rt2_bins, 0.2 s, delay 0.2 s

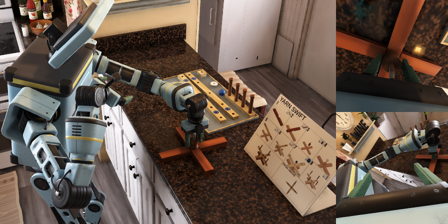R 281 -115 410, 18 90 -40, 86 -35 -38, 110. L 565 59 54, -1 1 -100, 80 59 0, 53. Base. Camera 635 -1348 1209, -11 81 -58, 99 14 1

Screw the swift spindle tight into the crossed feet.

0 128 128 128 128 128 128 0 128 128 128 128 128 128 242 128 128 128
